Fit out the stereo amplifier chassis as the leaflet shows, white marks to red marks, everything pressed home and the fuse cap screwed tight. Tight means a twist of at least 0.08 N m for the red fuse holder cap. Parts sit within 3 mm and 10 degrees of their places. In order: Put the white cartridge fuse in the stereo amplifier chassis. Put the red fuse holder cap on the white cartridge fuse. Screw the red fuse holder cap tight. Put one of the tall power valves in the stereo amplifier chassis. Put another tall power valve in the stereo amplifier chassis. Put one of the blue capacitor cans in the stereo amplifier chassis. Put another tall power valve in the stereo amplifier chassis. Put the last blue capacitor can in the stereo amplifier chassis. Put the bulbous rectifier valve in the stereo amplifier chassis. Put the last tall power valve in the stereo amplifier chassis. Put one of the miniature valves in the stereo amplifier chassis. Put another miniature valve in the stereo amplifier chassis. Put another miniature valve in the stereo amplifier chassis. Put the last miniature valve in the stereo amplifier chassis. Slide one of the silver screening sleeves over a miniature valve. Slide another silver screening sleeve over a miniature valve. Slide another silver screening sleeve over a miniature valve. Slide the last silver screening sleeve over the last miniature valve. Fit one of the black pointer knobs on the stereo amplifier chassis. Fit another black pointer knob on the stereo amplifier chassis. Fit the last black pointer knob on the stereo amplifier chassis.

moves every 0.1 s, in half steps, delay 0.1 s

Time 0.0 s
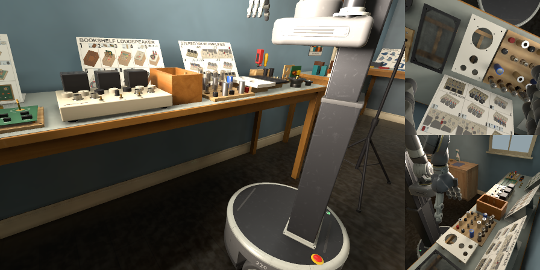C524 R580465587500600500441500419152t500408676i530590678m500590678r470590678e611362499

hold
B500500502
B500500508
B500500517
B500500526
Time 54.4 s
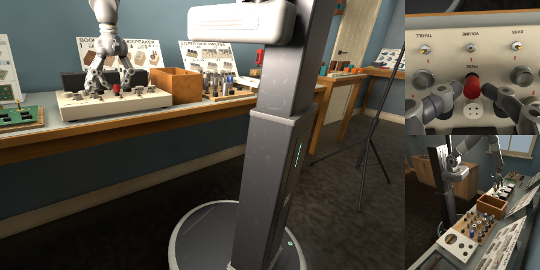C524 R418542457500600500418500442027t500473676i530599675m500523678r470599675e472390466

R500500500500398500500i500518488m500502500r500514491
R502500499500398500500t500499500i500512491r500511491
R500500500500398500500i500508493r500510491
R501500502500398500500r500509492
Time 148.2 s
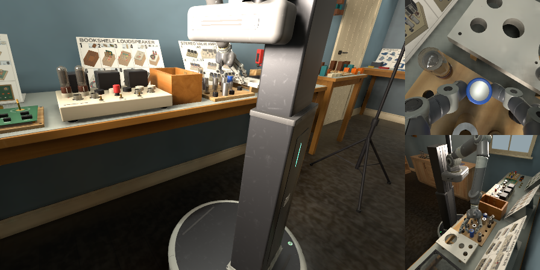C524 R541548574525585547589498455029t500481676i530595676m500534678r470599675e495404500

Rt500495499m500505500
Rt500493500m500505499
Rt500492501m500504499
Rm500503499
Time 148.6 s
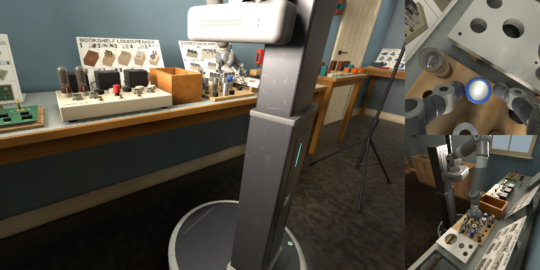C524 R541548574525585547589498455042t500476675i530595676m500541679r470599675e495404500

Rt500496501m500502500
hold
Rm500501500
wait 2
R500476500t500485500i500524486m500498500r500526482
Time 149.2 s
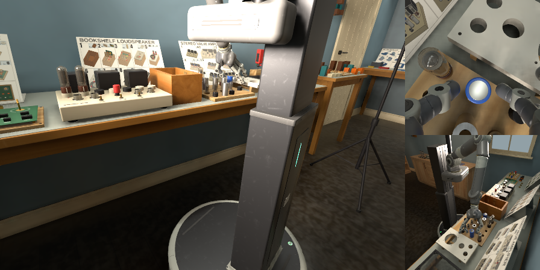C524 R541548574525585547589498455051t500470676i530595676m500544678r470599675e495404500

R499450498i500530481
R501436497500498500500i500522486
R501438497496496499500i500512490r500507494
R503450501484482497500r500503497
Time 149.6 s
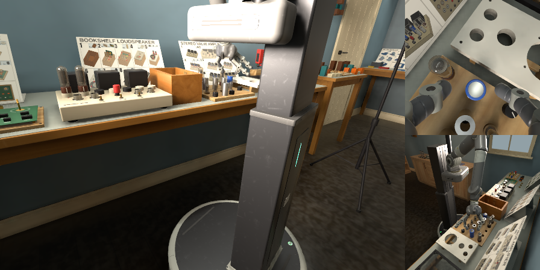C524 R541537573525585547590498456062t500457676i530621660m500543678r470623659e497396496

R505462503475468493500
R508472504471460495500
R505480503470458497500r500503497e608474503
R503484503472458498500
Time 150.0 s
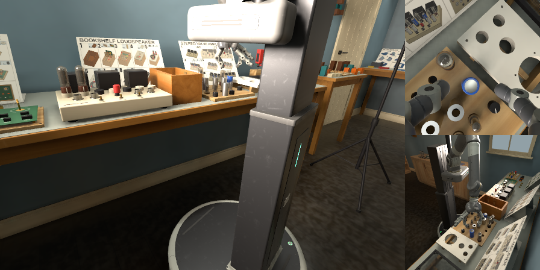C524 R542530573519591536597488480064t500455676i530624657m500542678r470622659e514386493

R499488503471456501500
R505486503471454501500
R508486504470450503500
R504488505469444508500
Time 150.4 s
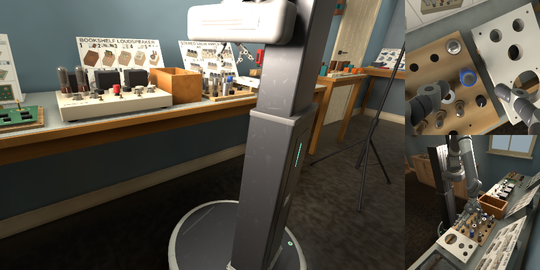C524 R542527573510597521598486517064t500455676i530625657m500542678r470622659e533384494

R504486505470440510500
R505490503475436508500
R503496501485430505500
R500500500492426502500
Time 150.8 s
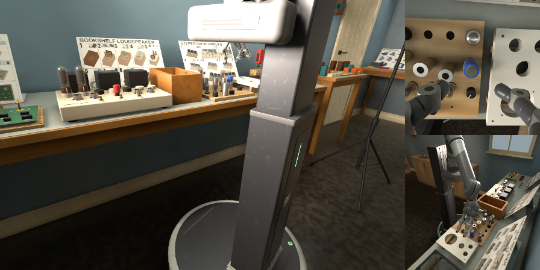C524 R543524574500600504579497561064t500455676i530625657m500542678r470622659e548389497

R500502500498424501500
R500504500500424500500
R499504498500424500500e532510500
R499504498499424498500
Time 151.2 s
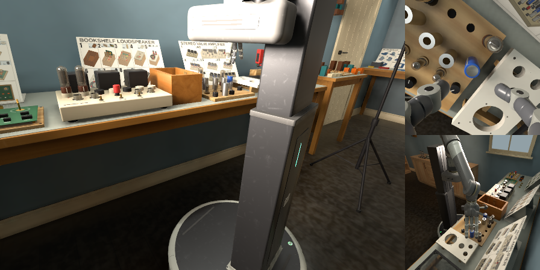C524 R543524574499600502532499595064t500455676i530625657m500542678r470622659e554391498

R500504500501424497500
R498502501502424499500
R500502500500424500500
R502504499499426498500e529514499
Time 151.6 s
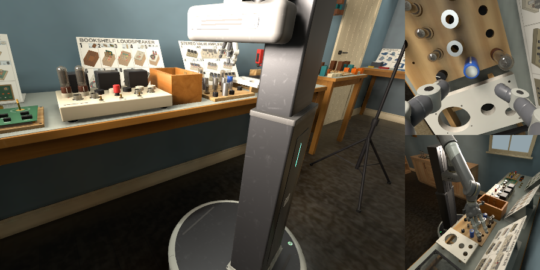C524 R543525574499600502473498596064t500455676i530625657m500542678r470622659e560393498

R500504500499426498500
R500502500500424500500
R500502500502424499500
R500504500501426497500
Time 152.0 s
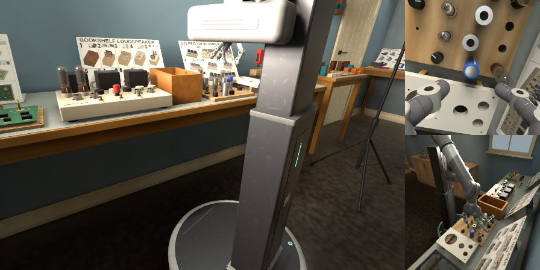C524 R543526574499600501430498571064t500455676i530625657m500542678r470622659e566396498

R498504501499426498500
R500520500500442500500
R500542500500464500500e518532515
R500554500500482500500
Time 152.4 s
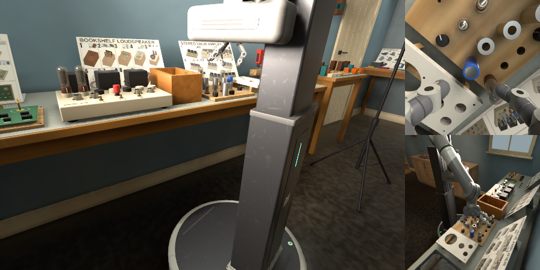C524 R543529574499600501403498522064t500455676i530625657m500542678r470622659e569399498

R499554503
R498536501502500499500
hold
hold
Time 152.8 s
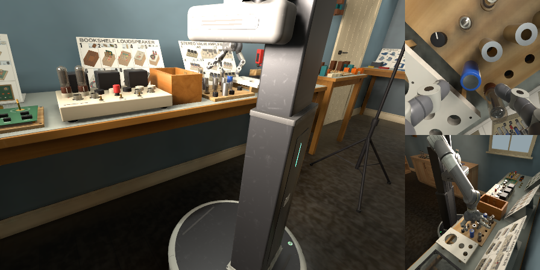C524 R542539574499600501402499517064t500455676i530625657m500542678r470622659e571406502

hold
hold
hold
R501520502t500505500m500495500r500502498
R503538501
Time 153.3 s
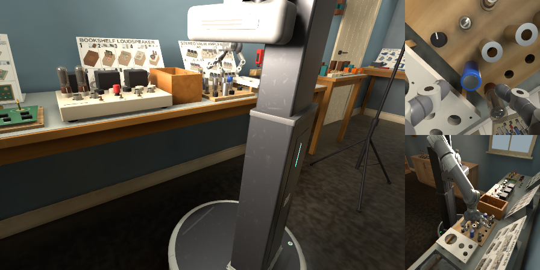C524 R542539574499600502402499518064t500455676i530625657m500542678r470622659e571406502

R501544502
R500536500i500499501m500496499
R499522498t500506499i500496504m500490498r500501499
Rt500502500i500500501m500496500r500503497
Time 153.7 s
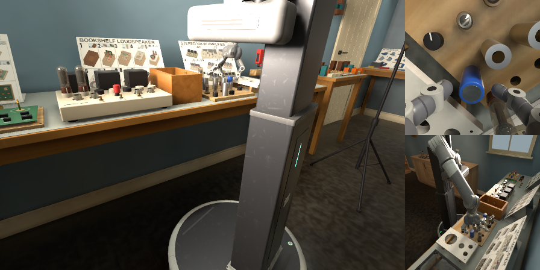C524 R543548574499600501402499518054t500460676i530624657m500537678r470621660e570411506

Rt500501500m500502500r500505496
Rt500499501m500505501
Ri500501499
Rt500499500r500501499
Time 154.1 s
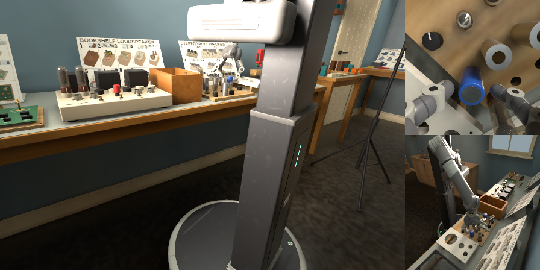C524 R543548574499600502402499518051t500461676i530623659m500536678r470624657e570411506

Rt500505500i500502498m500495500
Rm500495500
Rt500505500
Rt500505500m500495500
Rt500505500m500495500
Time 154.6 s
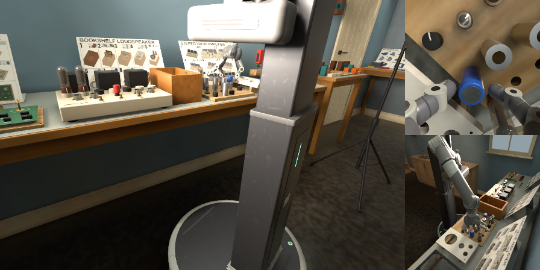C524 R543548574499600502402499518044t500465676i530622659m500532678r470625657e570411506

Rt500505500
Rt500505500m500495500
Rt500505500m500495500
Rt500502500
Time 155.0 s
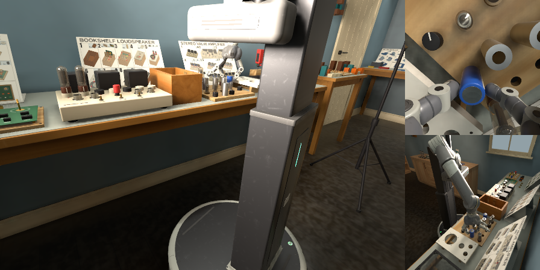C524 R543548574499600502402499518034t500470676i530622659m500527678r470625657e570411506

Rt500504499i500502498m500494498r500499501
Rt500513496i500499501m500480493r500495504
Rt500522491i500495504m500468486r500493506
Rt500524490i500492506m500466484r500493506
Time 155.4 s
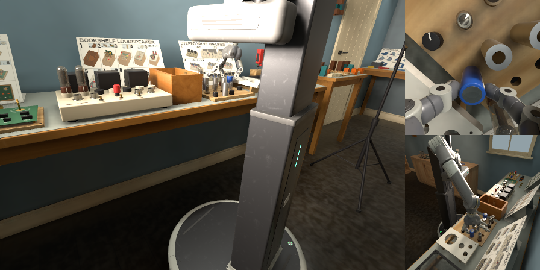C524 R543548574499600502402499518030t500471676i530621660m500525678r470624658e570411506

Rt500525490i500491507m500465484r500492506
Rt500524491i500492506r500492506
Rt500523491i500492505r500492506
Ri500494504r500492505
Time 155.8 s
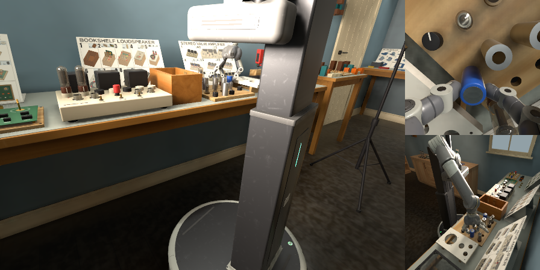C524 R543548574499600502402499518028t500473675i530611668m500525677r470613666e570411506

Ri500495503r500492505
Ri500494503
Ri500495503r500493504
hold
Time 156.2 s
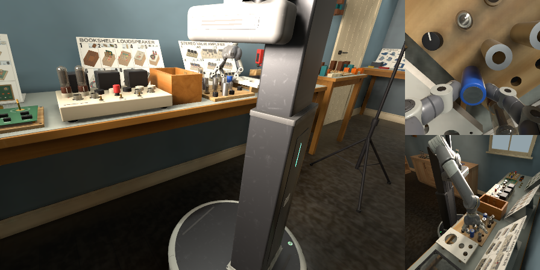C524 R543548574499600502402499518028t500473675i530604672m500525677r470605672e570411506

R500496500i500495502
R500490500i500497501r500497501
R499482498
R499484498i500496501r500498501
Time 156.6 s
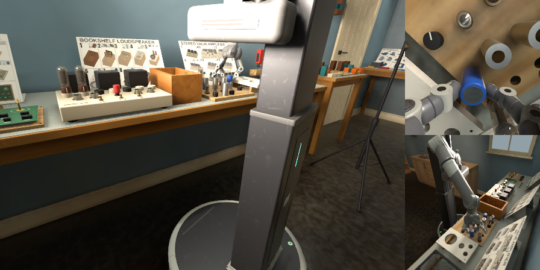C524 R543547574499600502402499518028t500473675i530599675m500525677r470599675e570411506

Ri500496502r500496501
R500498500
hold
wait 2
R500470500
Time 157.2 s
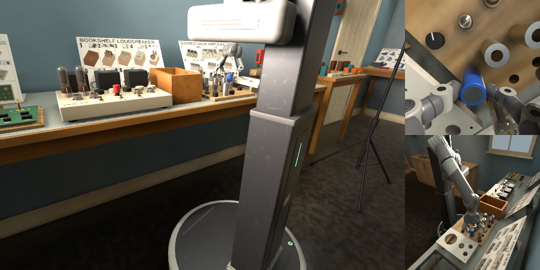C524 R543545574499600502402499518028t500473675i530595676m500525677r470594676e570409505

R500440500
R501412497e504454467
R501398497e504448459
R501390497e497444457
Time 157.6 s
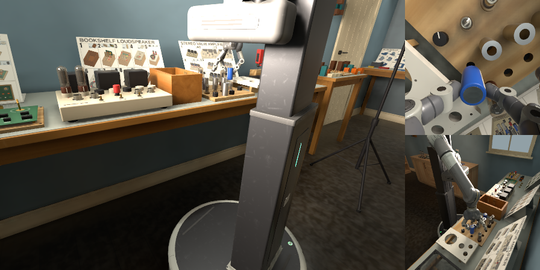C524 R543533574499600502402499518028t500473675i530595676m500525677r470594676e571402500

R493394492498498501500e491446459
R468414472498486501500e485450461
R443444453497474499500e480454464
R422472441499468498500e477462474
